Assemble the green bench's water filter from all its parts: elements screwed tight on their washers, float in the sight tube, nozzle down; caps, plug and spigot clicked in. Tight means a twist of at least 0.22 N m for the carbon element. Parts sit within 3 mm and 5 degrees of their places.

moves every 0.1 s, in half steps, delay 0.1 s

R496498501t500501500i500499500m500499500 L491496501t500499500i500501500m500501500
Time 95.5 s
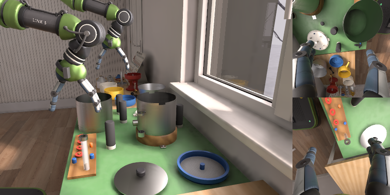C517 R444556413500600500600500498126t500425646i512574647m488574647e380470415 L460540514500600500400500502126t500575645i512426647m488426647e399448520

R497498497499508497500t500509500i500491500m500491500 L494502504501492496500t500491500i500509500m500509500e492512504
R500502494494518492500t500512500i500488500m500488500 L498512512505480491500t500488500i500512500m500512500
R501504485490534486500t500511500i500489500m500489500 L498524523507464486500t500489500i500511500m500511500
R498506480488550481500t500510499i500490499m500490499 L499532534509448480500t500489500i500511500m500511500
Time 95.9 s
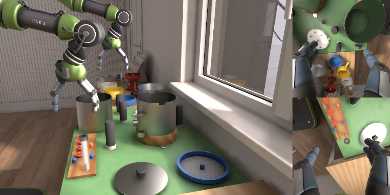C517 R444557412502600498600498492111t500435646i512563647m488563647e379471414 L461542515502600502400502497112t500565646i512436647m488436647e398450520

R493504476489562477500t500511500i500489500m500489500 L492536540510436478500t500489500i500511500m500511500
R488500475489570477500t500511500i500489500m500489500 L485534543510428478500t500489500i500511500m500511500
R479494476491574478500t500512500i500488500m500488500 L475530542507424479500t500489500i500511500m500511500
R474490478492576480500t500511500i500489500m500489500 L463524540505422480500t500489500i500511500m500511500
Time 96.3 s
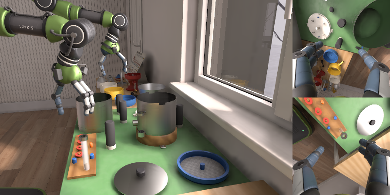C517 R444557408512599489590485460086t500448646i512551647m488551647e370478413 L460548521511599510408514463086t500552646i512449647m488449647e388464524

R464486481497576484500t500511500i500489500m500489500 L451518536502420484500t500489500i500511500m500511500
R458480485500578487500t500512500i500488500m500488500 L440510532500420487500t500489500i500511500m500511500
R450476491504578489500t500512500i500488500m500488500 L427502527497420490500t500489500i500512500m500512500
R444470497505578491500t500504500i500497500m500497500 L417494520492420493500t500489500i500512500m500512500
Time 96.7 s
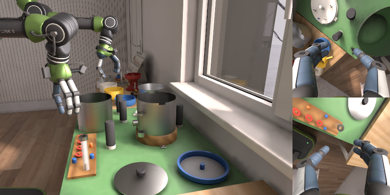C517 R438555405514597481560476423054t500464646i512535647m488535647e355488412 L452550528514597518439522424056t500537646i512464647m488464647e369481528

R435466503509578493500t500508498i500493499m500493499 L404484513489420494500t500492498i500506499m500506499
R431460510514578496500t500505500i500495500m500495500 L394476505486420497500t500496500i500503500m500503500
R424456518518576498500t500508498i500493499m500493499 L386466498483422500500t500493499i500505499m500505499
R420450523521576501500t500517495i500486497m500486497 L381456490478424503500t500486497i500511498m500511498
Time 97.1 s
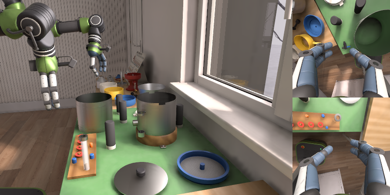C517 R429550406510598481526479406042t500470645i512530647m488530647e344492412 L438548529509598517473519406042t500530645i512470647m488470647e354489529

R419446531524572504500t500504499i500496499m500496499 L383450482477430505500t500496499i500503499m500503499
R422444534526566505500t500495502i500503501m500503501 L389448478476438507500t500505501i500498501m500498501
R431448533526556505500 L406454478479450505500i500495501m500495501
R443458529521542505500 L428462481483464505500
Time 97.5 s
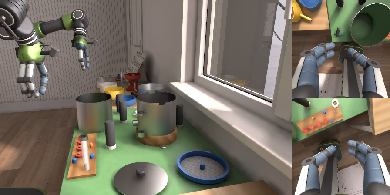C517 R416541410503600492487492401034t500475644i512525646m488525646e330496413 L420540526502600506511506401034t500526645i512474646m488474646e334496529

R461470520515528505500 L454476486488478504500
L477486492
hold
hold
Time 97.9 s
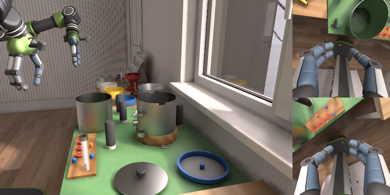C517 R410537414500600500472500404040t500471645i512528647m488528647e323497414 L412536524500600500523500403040t500529645i512472646m488472646e325497528

hold
hold
hold
hold
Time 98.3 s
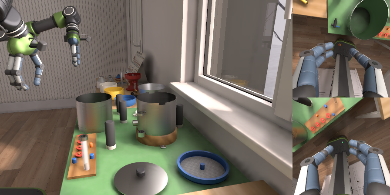C517 R410537414499600500472500404040t500471645i512528647m488528647e322497414 L412536524500600500523500403040t500529645i512472646m488472646e325497528

R496498501 L496498501
hold
L496498501
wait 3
B501499501
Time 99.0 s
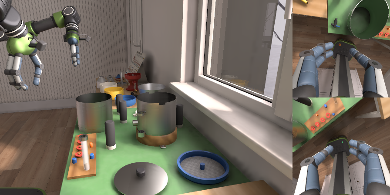C517 R410537414499600500472500404040t500471645i512528647m488528647e322497414 L412536524500600500523500403040t500529645i512472646m488472646e324497528

B506496504
B516489509
B527481515
R506504494500500500500 B538474521
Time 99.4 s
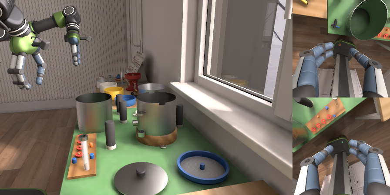C517 R414536414500600500474500404040t500471645i512528647m488528647e326497413 L414536524500600500525500403040t500529645i512472646m488472646e326497526

B546469526
B552465529
R503502499 B555463531
B555463532
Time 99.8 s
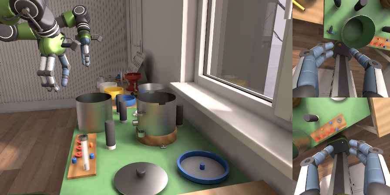C517 R438537409500600500481500402040t500471645i512528647m488528647e347497403 L430536518500600500532500405040t500529645i512472646m488472646e340497516

B553465531
B548468528
B542472524
B533477519
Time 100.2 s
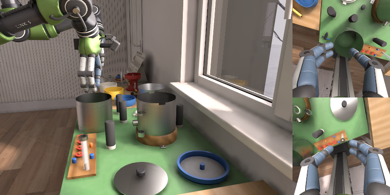C517 R464537407499600500489500401040t500471645i512528647m488528647e374497393 L447536515500600500540500408040t500529645i512472646m488472646e358497505

B523484513
B512492507
hold
hold
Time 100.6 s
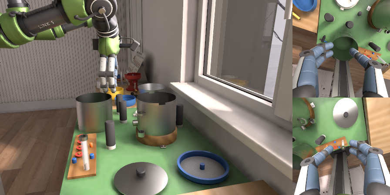C517 R475537406499600500493500400040t500471645i512528647m488528647e387497389 L454536514500600500543500410040t500529645i512472646m488472646e366497500

hold
hold
hold
hold
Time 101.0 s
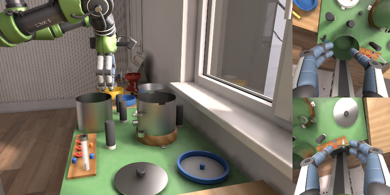C517 R473536407500600500493500400040t500471645i512528647m488528647e388497389 L452536515500600500543500410040t500529645i512472646m488472646e366497500

hold
hold
hold
hold
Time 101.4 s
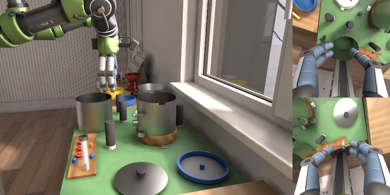C517 R474537407500600500493500400040t500471645i512528647m488528647e388497389 L453536515500600500543500410040t500529645i512472646m488472646e366497500

hold
L500500500
Rt500501500i500499500m500499500
R487514500t500503500i500498500m500498500
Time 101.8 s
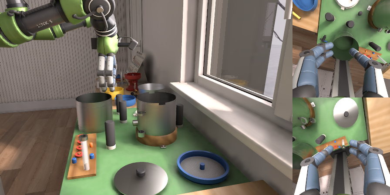C517 R474537407500600500493500400040t500471645i512528647m488528647e388497389 L453536515500600500543500410040t500529645i512472646m488472646e366497500

R474532502t500501500i500499500m500499500
R453560501
R438584502
R427604502500498500500
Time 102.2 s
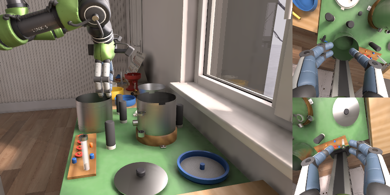C517 R469544407500600500493500400037t500473645i512527647m488527647e381497389 L453536515500600500543500410040t500529645i512472646m488472646e366497500

R420612504
R420612504
R425606503
R435588503
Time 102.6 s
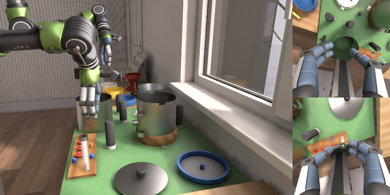C517 R457562408499600500493500400037t500472645i512527647m488527647e370497389 L453536515500600500543500410040t500529645i512472646m488472646e366497500

R449568501
R468542501
R483522500
hold
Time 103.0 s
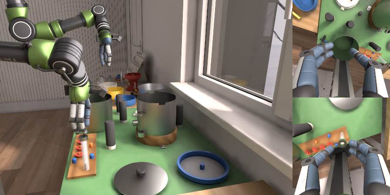C517 R450571408500600500493500400037t500472645i512527647m488527647e365496389 L453536515500600500543500410040t500529645i512472646m488472646e367497500

hold
hold
R498514499t500502500i500498500m500498500
R496530499501498498500t500505500i500495500m500495500
R496540499
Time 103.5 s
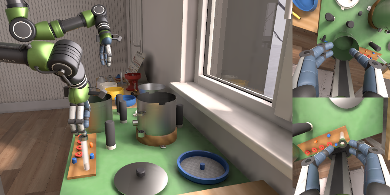C517 R450572408500600500493500400037t500473645i512526647m488526647e365496389 L453536515500600500543500410040t500529645i512472646m488472646e367497500

R496540499t500505500i500495500m500495500
R498528499t500505500i500495500m500495500
Rt500505500i500495500m500495500
Rt500505500i500495500m500495500
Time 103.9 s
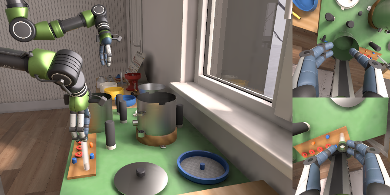C517 R450578408500600500494500400025t500479645i512521647m488521647e366496389 L453536515500600500543500410040t500529645i512472646m488472646e367497500

R498500499t500505500i500495500m500495500
Rt500503499i500497499m500497499
Rt500511495i500492497m500492497
Rt500519491i500486494m500486494
